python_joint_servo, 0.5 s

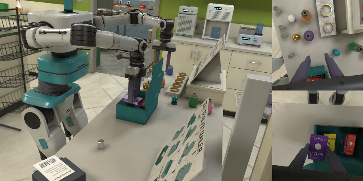R joints 101 22 -106 94 -80 78 -103, 458 -72 923, -1 -1 -100, 12 99 -1, 56. L joints 103 46 -100 87 99 -90 -51, 518 269 984, 0 0 -100, 100 -3 0, 49. Torso joints 367. Base. Camera 764 -1118 1415, -25 89 -38, 95 30 8
right.servo_j([1.771, 0.384, -1.858, 1.646, -1.392, 1.357, -1.806])
right.gripper.move(0.056)
left.servo_j([1.801, 0.796, -1.749, 1.518, 1.728, -1.565, -0.891])
left.gripper.move(0.049)
torso.move(0.367)
base.move(0.000, 0.000, 0.000)

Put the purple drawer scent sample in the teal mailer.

right.servo_j([1.741, 0.217, -1.848, 1.514, -1.388, 1.343, -1.858])
right.gripper.move(0.045)
left.servo_j([1.801, 0.796, -1.748, 1.518, 1.729, -1.565, -0.892])
